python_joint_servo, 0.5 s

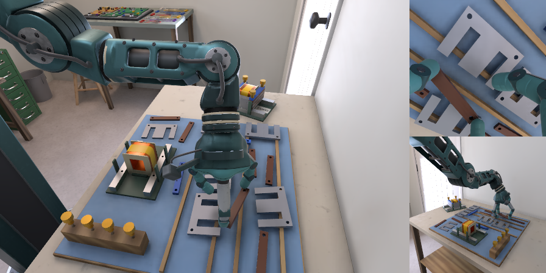R joints -7 42 46 -40 -83 -95, 614 -5 68, 2 1 -100, -26 97 0, 74, tips 0 -55 152, 23 13 148, -48 27 153. Torso joints 737. Base. Camera 665 -288 455, -21 74 -64, 97 25 -3
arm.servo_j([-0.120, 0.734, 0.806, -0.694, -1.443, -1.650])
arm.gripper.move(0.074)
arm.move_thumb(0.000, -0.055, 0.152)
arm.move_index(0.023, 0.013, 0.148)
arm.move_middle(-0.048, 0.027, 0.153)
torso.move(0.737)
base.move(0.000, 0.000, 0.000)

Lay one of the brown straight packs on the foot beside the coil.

arm.servo_j([-0.071, 0.808, 0.684, -0.565, -1.740, -0.860])
arm.gripper.move(0.059)
arm.move_thumb(0.000, -0.033, 0.150)
arm.move_index(0.022, 0.013, 0.148)
arm.move_middle(-0.022, 0.012, 0.148)
